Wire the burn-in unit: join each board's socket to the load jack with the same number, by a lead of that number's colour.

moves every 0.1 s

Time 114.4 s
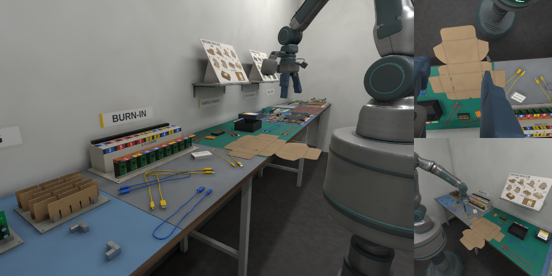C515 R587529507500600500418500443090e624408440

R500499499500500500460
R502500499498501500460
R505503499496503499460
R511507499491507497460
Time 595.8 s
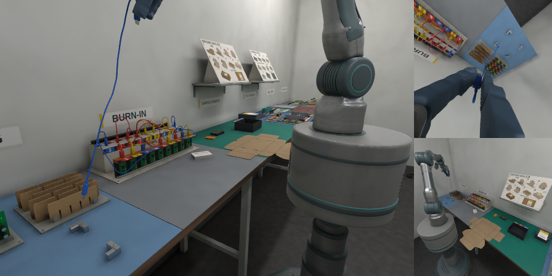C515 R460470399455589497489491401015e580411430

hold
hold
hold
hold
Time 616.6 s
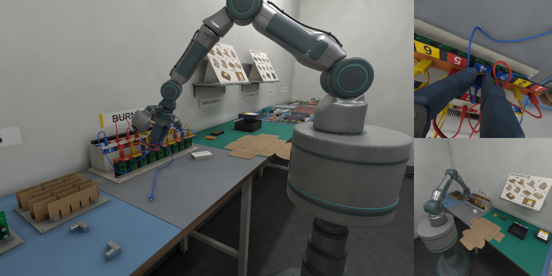C515 R442577476465593512454494411014e530449456

R505512498493500487500
R505512498493500488500
R505512499495500492500
hold
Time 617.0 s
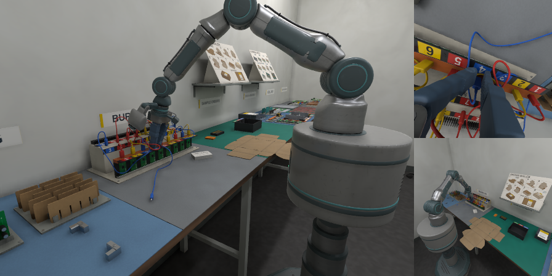C515 R443577475476597506454494411014e528452458

hold
R503508499
R503504499498500498511
hold
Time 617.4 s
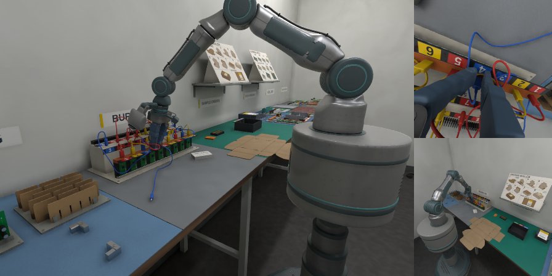C515 R443577475476597505454494412014e529452458

R502503500
hold
hold
hold
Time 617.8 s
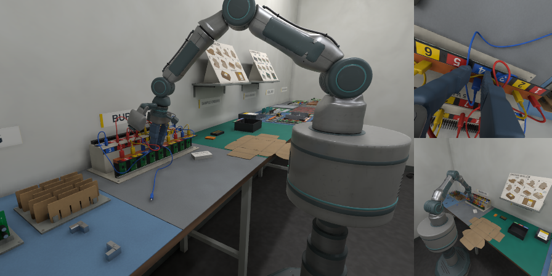C515 R443578475477597505454494411025e528453458

hold
R502498500
R502496500
R502495500
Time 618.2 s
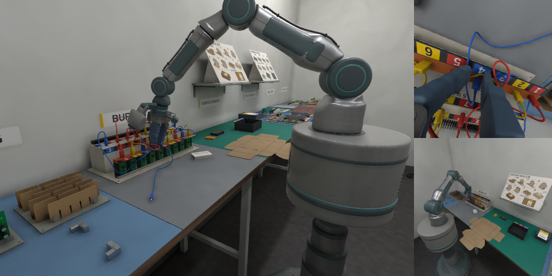C515 R443577475478597504454493412025e528452458

hold
hold
hold
R502497500
R503495499
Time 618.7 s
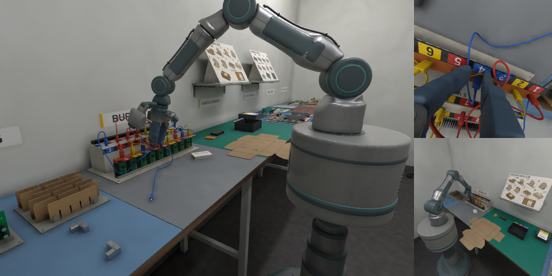C515 R443576475477597504454493412025e529452458

R505491497
R507486494
R511479487497502500500
R514474480494505499500
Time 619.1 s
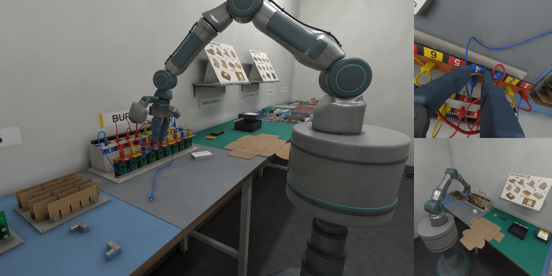C515 R446570471477597502452491413025e532447457

R518472468489508498500
R519473457484511497497
R519475447478515495500
R517480440472518493500
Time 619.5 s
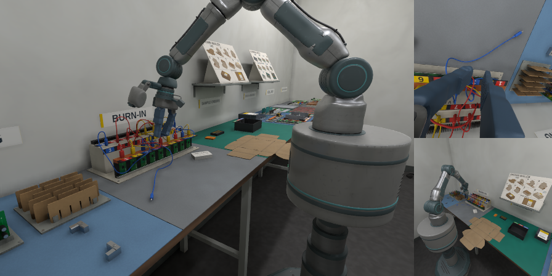C515 R454559452481596481436474428022e539438453

R514487438467521492500
R510494439464523490500
R505500440461525488500
R502504441459526487500
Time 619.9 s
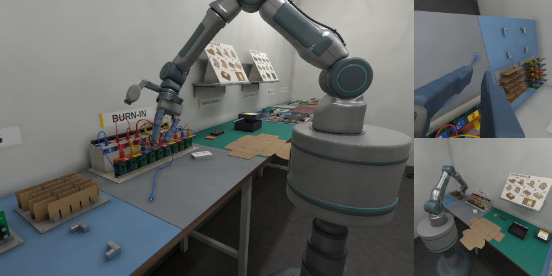C515 R457558426481579441413459473022e537439453

R500507444459527487500
R499506448461526487500
R499506456467522489500
R499505465474518491500
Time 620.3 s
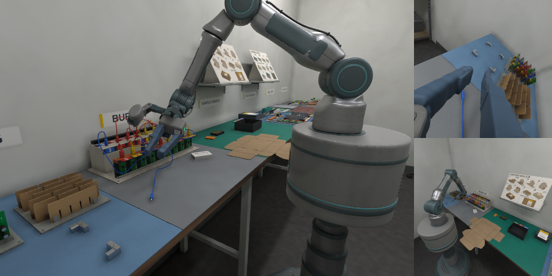C515 R456561406468547418406475523022e529450453

R500503476482513494500
R501501485489508497500
R501500494495504499500
hold
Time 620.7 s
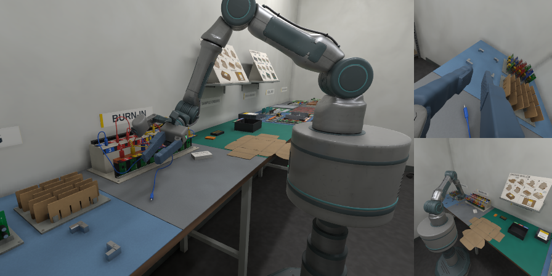C515 R455562400461537416408484536022e526454451

hold
hold
R501504503500500499509
R500511506
R498523511499501498500
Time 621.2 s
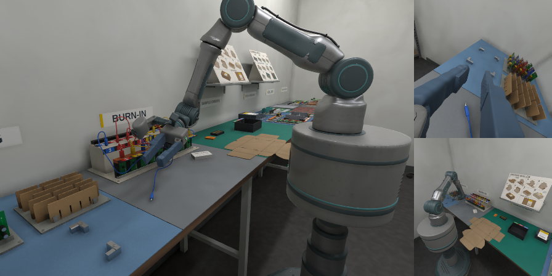C515 R455564401461538416408485536031e525456452

R496533515499501497500
R496541514499501496500
R497543511500501497500
R499538506500501498500
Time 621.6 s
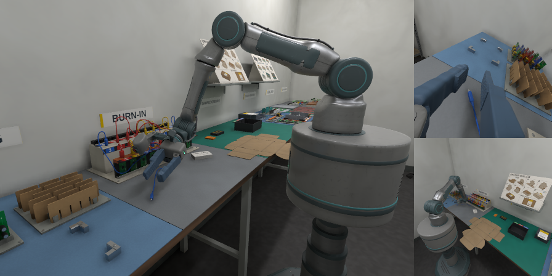C515 R453581407462538416408490537031e519470456

R499530502
R500519499500500499500
R501510499
R501503500
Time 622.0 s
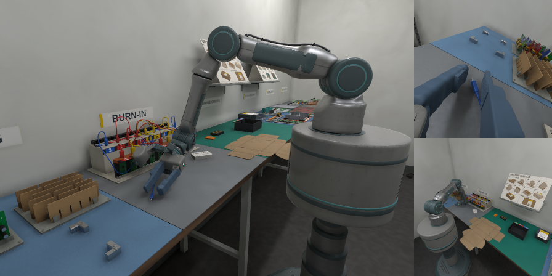C515 R453591407463539415407491537031e516479456

hold
R501499500
hold
hold
R500500502500502500500
